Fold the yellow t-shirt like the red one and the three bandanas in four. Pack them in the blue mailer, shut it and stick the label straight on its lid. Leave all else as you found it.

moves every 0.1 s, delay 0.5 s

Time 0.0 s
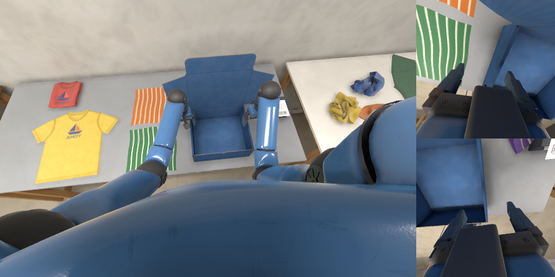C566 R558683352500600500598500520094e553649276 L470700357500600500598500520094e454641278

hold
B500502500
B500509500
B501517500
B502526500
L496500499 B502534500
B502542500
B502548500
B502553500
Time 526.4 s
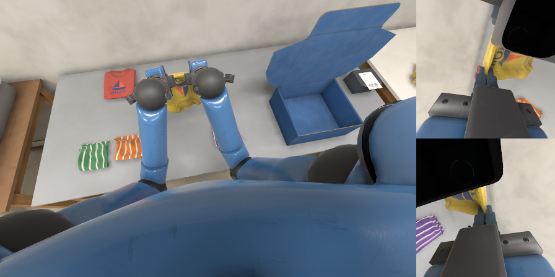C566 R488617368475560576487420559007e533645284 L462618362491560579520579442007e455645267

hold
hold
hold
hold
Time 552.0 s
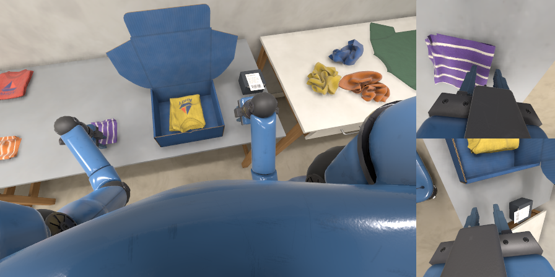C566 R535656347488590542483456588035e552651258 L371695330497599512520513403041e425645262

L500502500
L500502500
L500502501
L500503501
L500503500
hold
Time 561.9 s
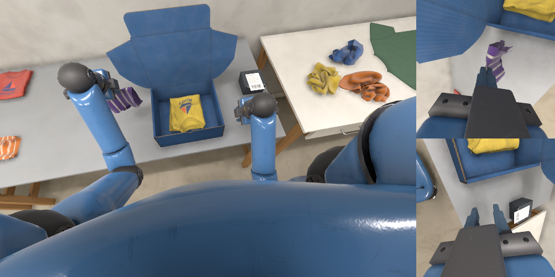C566 R534656347488590542483456588035e552651258 L413633360489584553517554418003e434641276

L523499508
L523500509501500500500
L522500510
L522500510501500500500
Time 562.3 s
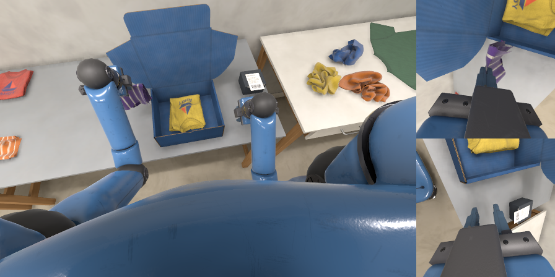C566 R534656347488590542483456588035e552651258 L423633365489583554517555418003e439641278

L523500509
L523500509501500500500
L522500510
L522501510
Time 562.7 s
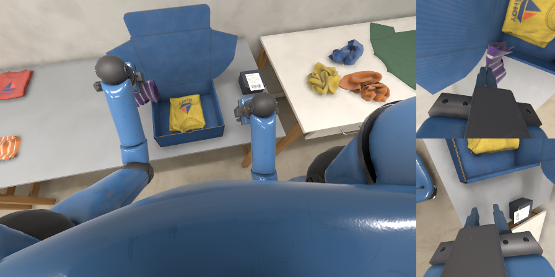C566 R534656347488590542483456588035e552651258 L433633369488583555516556419003e443640279

L522502511
L522503511499500500500
L521504511
L521505511499500499500
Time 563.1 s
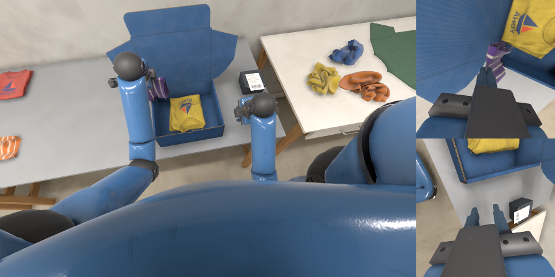C566 R534656347488590542483456588035e552651258 L442633372488582556516557419003e447639281

L521506511
L520508511499500500500
L519510511499501500500
L518511511499501499500
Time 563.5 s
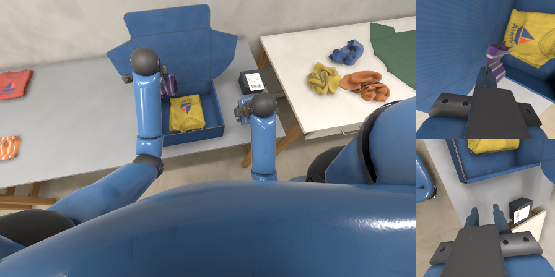C566 R534656347488590542483456588035e552651258 L453634378488583555516556419003e452637284

L516514510498500499500
L514516510
L512519508498500500500
L510521506497500499500
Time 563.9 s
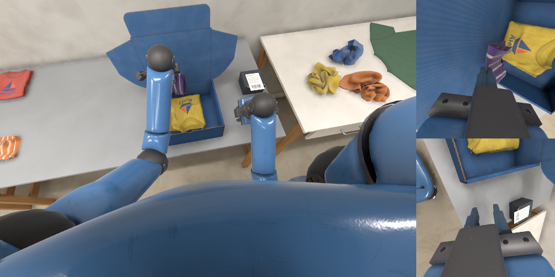C566 R534656347488590542483456588035e552651258 L461637382488584554517555418003e456635287

L506522503497500499500
L503524500497500499500
L502525498496500499500
L502524496496500499500
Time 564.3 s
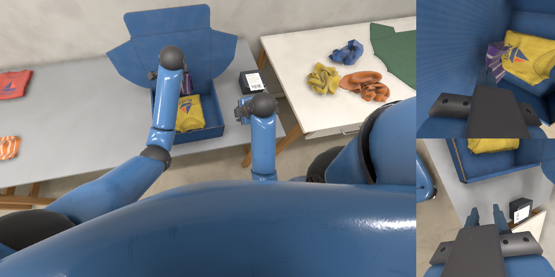C566 R534656347488590542483456588035e552651258 L469644388489585551517552417003e459633289

L502520489495500499500
L503517482495500499500
L504514479494500499500
L505514478494500499500
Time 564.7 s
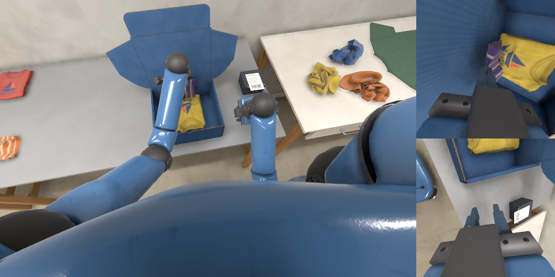C566 R534656347488590542483456588035e552651258 L471655389490588547518548414003e459633289

L505514479494500499500
L504515479494500499500
L504515479494500498500
L504515479493500498500
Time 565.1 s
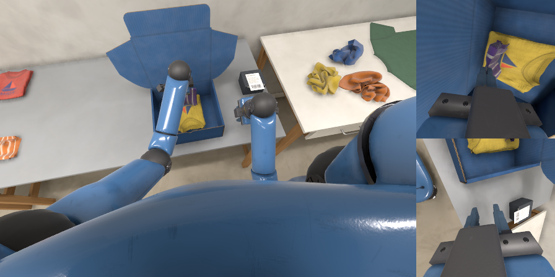C566 R534656347488590542483456588035e552651258 L472664383491591540519541411003e459635287

L504515480493500499500
L504516480494500499500
L504518480494500498500
L504517481494500498500
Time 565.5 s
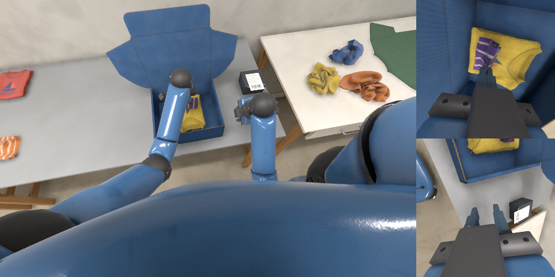C566 R534656347488590542483456588035e552651258 L474669375493594532519533408003e459638282

L504516482494500499500
L503515485494500499500
L502512488
L502509490498500500500
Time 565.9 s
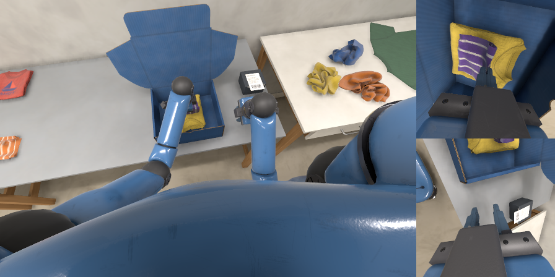C566 R534656347488590542483456588035e552651258 L476677365495597522520523405003e458640278

L502506493
L501503496499501499500
hold
hold
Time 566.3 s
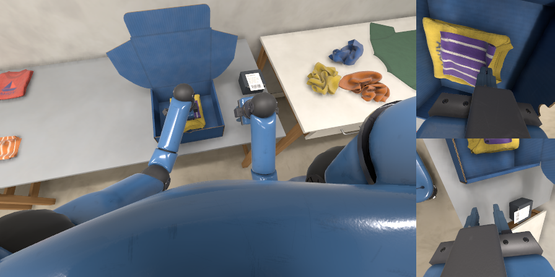C566 R534656347488590542483456588035e552651258 L478684358497599514520514403003e457642275

hold
L500499500500500500537
L500498500
hold
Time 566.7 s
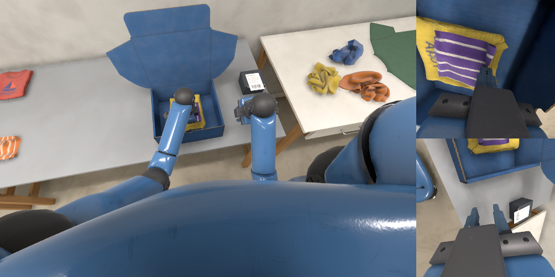C566 R534656347488590542483456588035e552651258 L478687355498599512520512403003e457643273

L500498499
L500498499
L500496500
L500487499501500501500
L499476498503500501500
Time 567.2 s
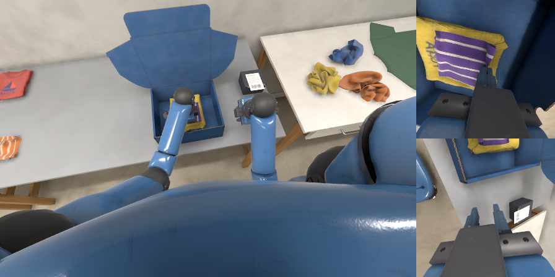C566 R534656347488590542483456588035e552651258 L478686355498599512520512403003e457643273

L498470498505500501500
L496468497506500501500
L492469495507499502500
L489470493507499502500
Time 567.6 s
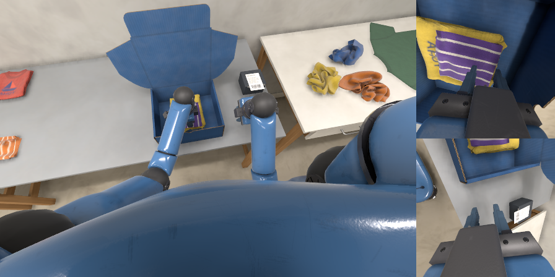C566 R534656347488590542483456588035e552651258 L478685355498599512520512403040e457643273

L484474490507500502500
L479479487506500501500
L475485486505500501500
L473490485504500501500
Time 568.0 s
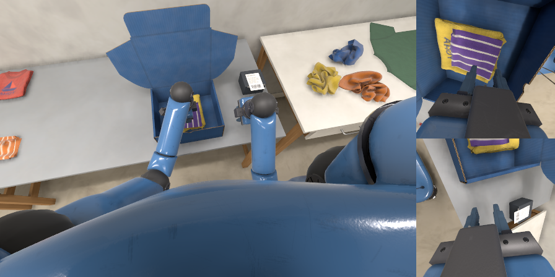C566 R534656347488590542483456588035e552651258 L477671354496598520519521404040e457643271

L472493485503500501500
L471494486503500501500
L470495486503500501500
L470497486502500501500
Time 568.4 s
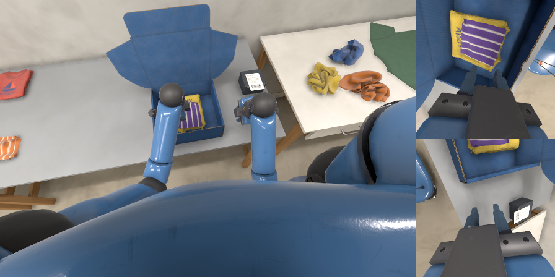C566 R534656347487590542483456588035e552651258 L469661349494595530519531407040e455646266

L470499486502500501500
L470500486
L470500486501500501500
L471500486501500501500
